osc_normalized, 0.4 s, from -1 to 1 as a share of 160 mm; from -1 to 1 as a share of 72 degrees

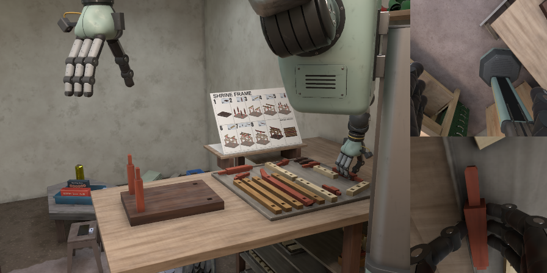R 45 -642 31, 11 -10 -99, 68 73 0, 19, tips 0 -21 145, 23 16 146, 0 16 146, -23 16 146. L 429 314 486, 0 0 -100, 0 -100 0, 126, tips 0 76 145, 23 -74 147, 0 -74 147, -23 -74 147. Base. Camera -80 901 559, 43 -87 -24, -90 -44 -3

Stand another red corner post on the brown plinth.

[0.002, 0.003, 0.047, 0.000, 0.000, 0.000, 0.94, 0.000, 0.000, 0.000, 0.000, 0.000, 0.000, 0.000, -0.006, 0.002, 0.000, -0.006, 0.002, 0.000, 0.000, 0.000, 0.000, 0.000, 0.000, -1.00, 0.000, 0.000, 0.000, 0.000, 0.000, 0.000, 0.000, 0.000, 0.000, 0.000, 0.000, 0.000, 0.000, 0.000, 0.000]
